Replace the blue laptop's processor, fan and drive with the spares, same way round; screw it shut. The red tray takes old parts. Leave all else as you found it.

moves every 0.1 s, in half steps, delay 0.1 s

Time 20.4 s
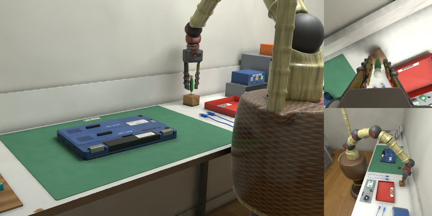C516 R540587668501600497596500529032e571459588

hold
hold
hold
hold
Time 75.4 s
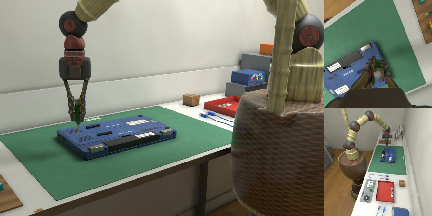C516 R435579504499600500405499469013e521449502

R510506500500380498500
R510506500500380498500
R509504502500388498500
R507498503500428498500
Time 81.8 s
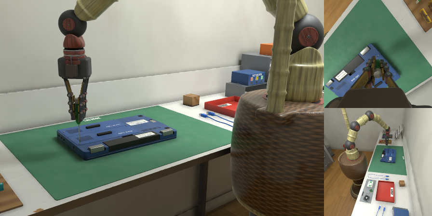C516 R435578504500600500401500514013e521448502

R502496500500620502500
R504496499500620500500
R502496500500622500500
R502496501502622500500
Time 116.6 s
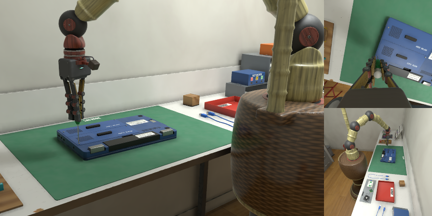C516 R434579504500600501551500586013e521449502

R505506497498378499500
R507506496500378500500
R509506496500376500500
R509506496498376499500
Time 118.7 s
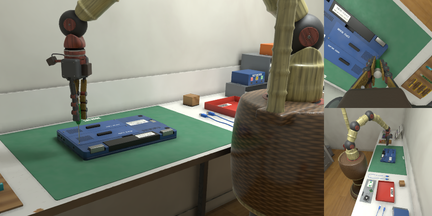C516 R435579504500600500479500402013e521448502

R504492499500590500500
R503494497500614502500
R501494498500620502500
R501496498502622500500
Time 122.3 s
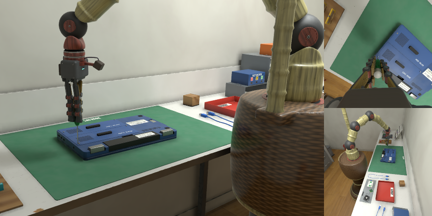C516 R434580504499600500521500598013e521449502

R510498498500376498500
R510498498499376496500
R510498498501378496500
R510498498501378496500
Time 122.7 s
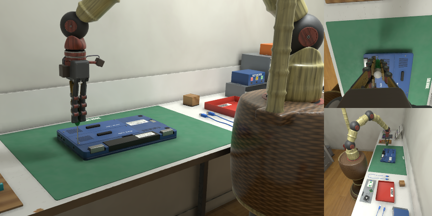C516 R434580503498600500430499572013e521448502

R510498500501376496500
R510498500501376496500
R511498502503378495500
R511498502503378495500
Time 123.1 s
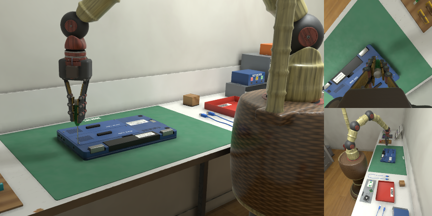C516 R434580503498600499400497493013e521448502

R511498504503376495500
R511498504503376495500
R512498506503378497500
R510498506503386497500
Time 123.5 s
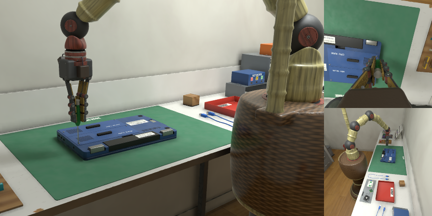C516 R435580503498600498441497420013e521448503

R510498506505424497500
hold
hold
hold
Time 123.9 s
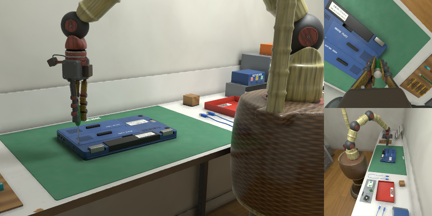C516 R435580503498600498480497402013e521448503

hold
R506494507
R506492507505506497500
R505492505505546497500
R505494505505592495500
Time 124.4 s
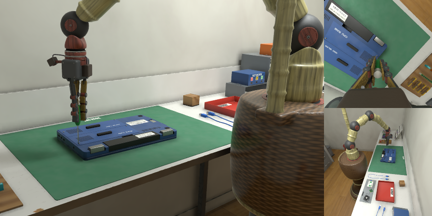C516 R435579503498600498475497403013e521448503

R507496503505616495500
R507498503503620495500
R506500501503620497500
R506500501503622495500
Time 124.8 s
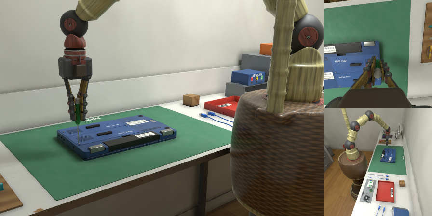C516 R434579503499600499413498451013e521448503

R506500501501622496500
R505500503501620498500
R503498503501620498500
R501496504504622499500
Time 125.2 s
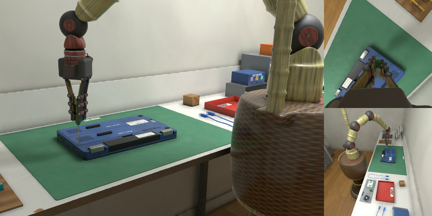C516 R435579503500600499406500535013e521448503

R503496503504622499500
R503496503502620500500
R503498503502620500500
R503498503502620500500
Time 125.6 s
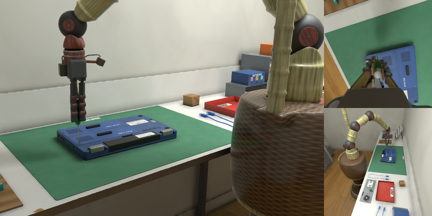C516 R434579503500600499466501594013e521449503

R503498503504620501500
R503498503504622501500
R503498503504622501500
R503498505502620500500
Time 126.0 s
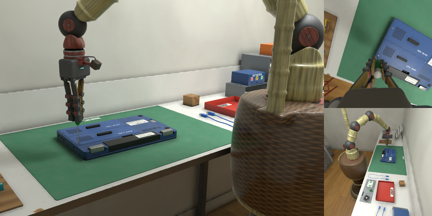C516 R435579503500600499550501586013e520449503

R503498505502620501500
R503498505504620501500
R506496501504620499500
R505496497501614498500
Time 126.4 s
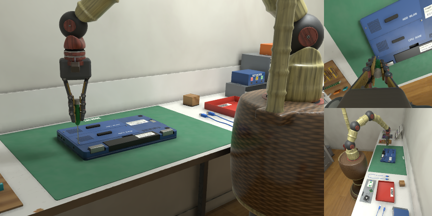C516 R434579505500600500598500518013e521449503

R505500497500574500500
R508506498
R508506498498504500500
hold
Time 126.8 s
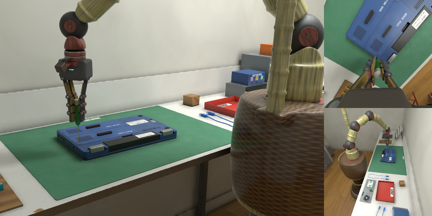C516 R435580504499600501597501475013e521448502

hold
R504494499
R504484501
R505476505
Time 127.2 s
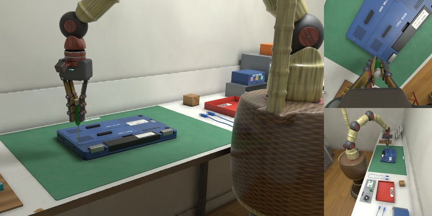C516 R435580504499600501597501475013e521449502

R507474511
R506482509
hold
hold
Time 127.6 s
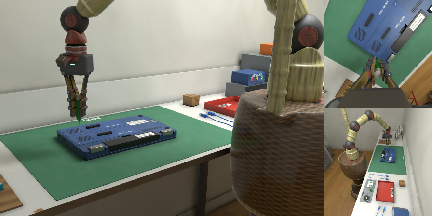C516 R435576506500600500597500475013e522446503

R502498500500502500500
hold
R504496501500500500500
hold
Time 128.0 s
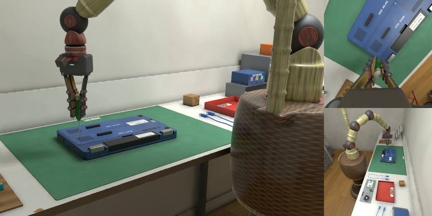C516 R435576506500600500597500474013e522447503

R502496500
hold
hold
hold
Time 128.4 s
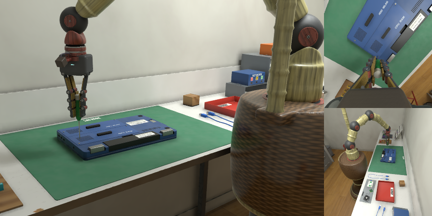C516 R435576506500600500597500474013e522447503

R503502495
R502508491
R500512490
R501510494
R503510497
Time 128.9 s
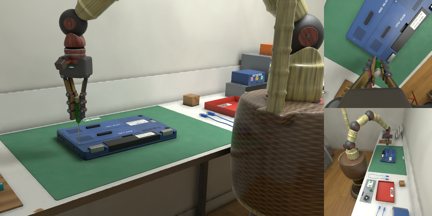C516 R435578504500600500597500474013e521448503

R506508499
R506504499
hold
hold
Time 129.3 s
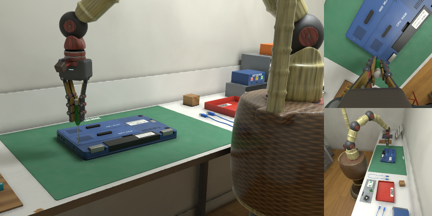C516 R435580504499600501597501474013e521449502

R506494499
R504484501
R505476505
R506474509
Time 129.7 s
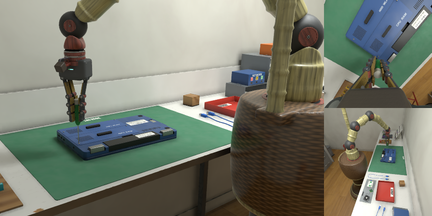C516 R435579504500600501597500474013e521448502

R506482509
hold
hold
hold
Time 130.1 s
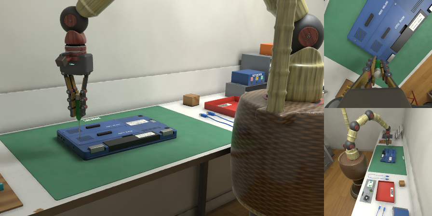C516 R435576506500600500597500474013e522447503

hold
hold
hold
hold
hold
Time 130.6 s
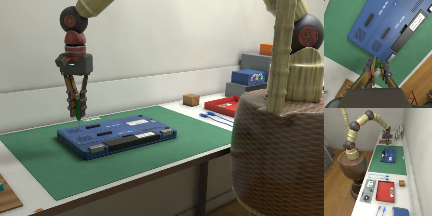C516 R435576506500600500597500474013e522447503

R503502495
R502510491
R502512491
R503510493
R503508497
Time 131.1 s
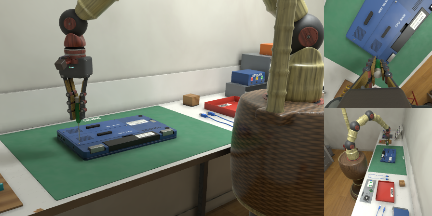C516 R435578505500600500597500474013e521448503

R508510498
hold
hold
hold
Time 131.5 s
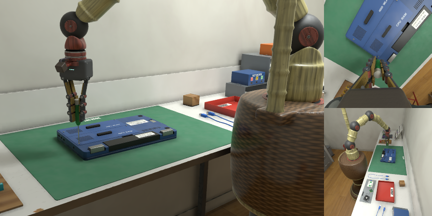C516 R435580504499600501597501474013e521448502

R506494499
R504484501
R505476505
R506474509
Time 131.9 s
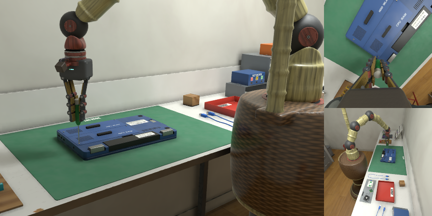C516 R435579504500600501597500474013e521448502

R506482509
hold
hold
hold
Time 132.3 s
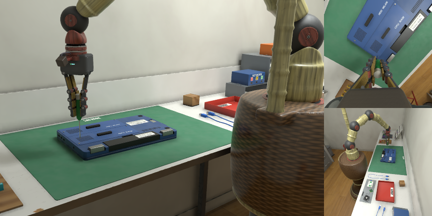C516 R436576506500600500597500474013e522447503

hold
hold
hold
hold
hold
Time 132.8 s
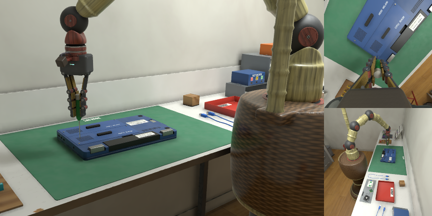C516 R435576506500600500597500474013e522447503

R503504495
R500510492
R500512490
R501510494
R503508497
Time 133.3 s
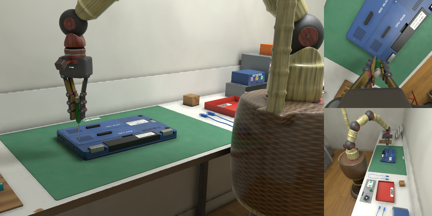C516 R435578505500600500597500474013e521448503

R508508498
R508506498
hold
hold
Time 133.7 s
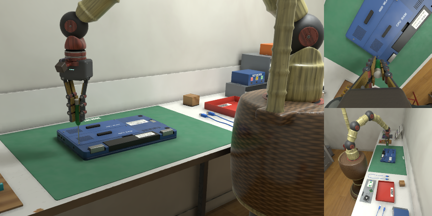C516 R435580504499600501597501474013e521448502

R504494499
R504484501
R505476505
R507474511
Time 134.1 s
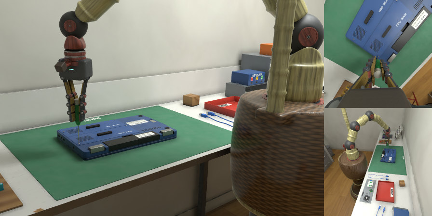C516 R435579504500600500597500474013e521448503

R506482509
hold
hold
hold
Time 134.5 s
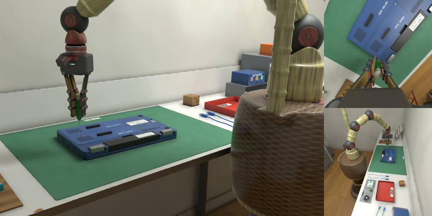C516 R435576506500600500597500474013e522447503

hold
hold
hold
hold
hold
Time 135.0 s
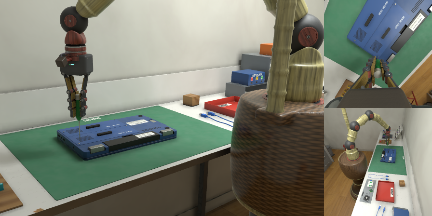C516 R435576506500600500597500474013e522447503

R503502495
R502508491
R502512489
R501510494
R503510497
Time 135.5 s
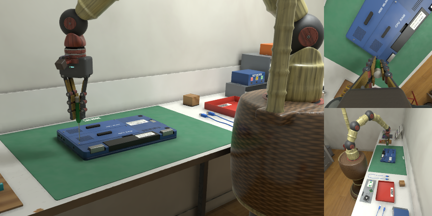C516 R435578505500600500597500474013e521448503

R506510499
hold
hold
hold
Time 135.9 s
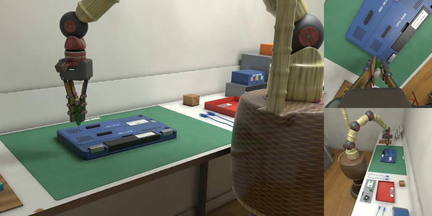C516 R435580504500600501597501474013e521449502

R503494497
R504484499
R505476505
R507474511
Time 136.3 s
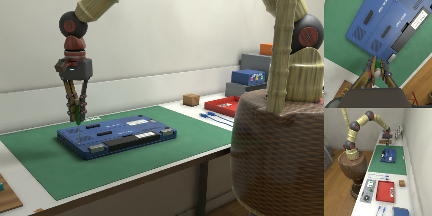C516 R435579504500600501597500474013e521448502

R506482509
hold
hold
hold
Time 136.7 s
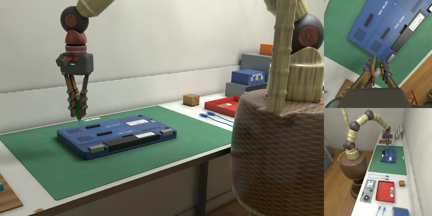C516 R436576506500600500597500474013e522447503

hold
hold
hold
hold
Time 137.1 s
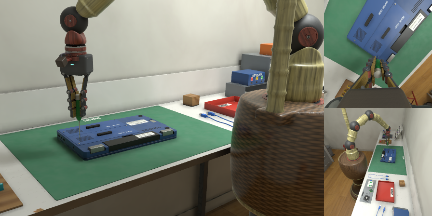C516 R435576506500600500597500474013e522447503

hold
R502492500500528500500
R504486499500558500500
R505482497500580500500
R507486494500592500500
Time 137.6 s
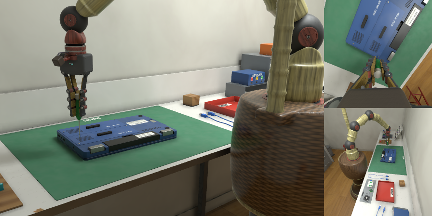C516 R435575506500600500590500456013e522446503

R506490492502598500500
R508496490502596500500
R506502492500576502500
R505506495500552502500
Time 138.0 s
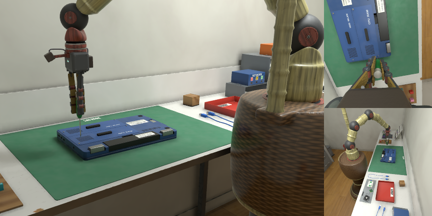C516 R436574504501600500543500410013e523445503

R503504497500528500500
hold
hold
hold
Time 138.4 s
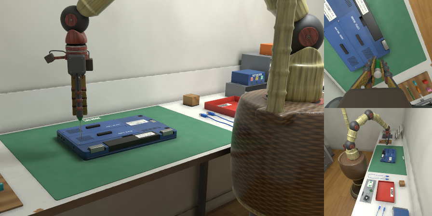C516 R436575504500600500519500402013e523446502

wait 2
R504496501
R504494501
hold
R504494499
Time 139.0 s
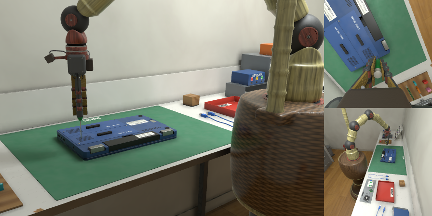C516 R437575504500600500519500402013e523446502

R504496499
hold
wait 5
R498502499
R493510497
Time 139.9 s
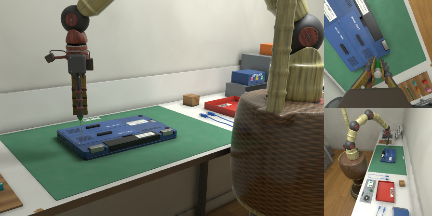C516 R437575504500600500519500402013e523445502

R493514497
R496514499
R502516500500500502500
R508520498
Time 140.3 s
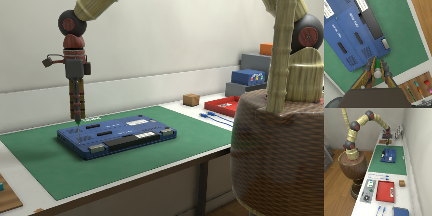C516 R435579503501600500519500402013e521448502

R510522498
hold
hold
R502506500
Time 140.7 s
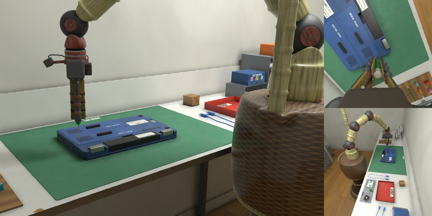C516 R435579503499600500519501402013e521449502

R502494500
R502492500
R504494501
R510506500
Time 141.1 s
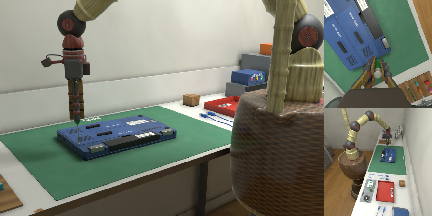C516 R434579503500600500519500402013e521449502

R512518499
R510520500
hold
hold
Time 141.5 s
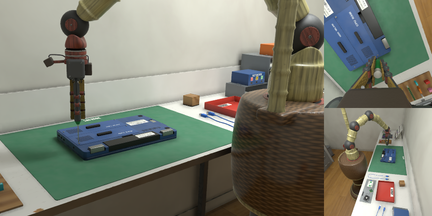C516 R435579503498600500519501402013e521448502

R510520500499454496500
R512520499500406498500
R512520499500384498500
R512520497500382498500
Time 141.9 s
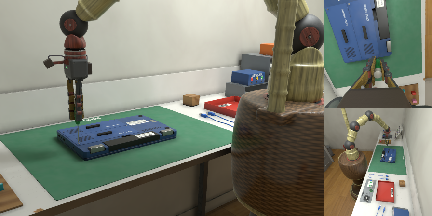C516 R435579503499600500558501418013e521448502

R512520499500382498500
R512520499500382498500
R512520499499382496500
R512520499499382496500
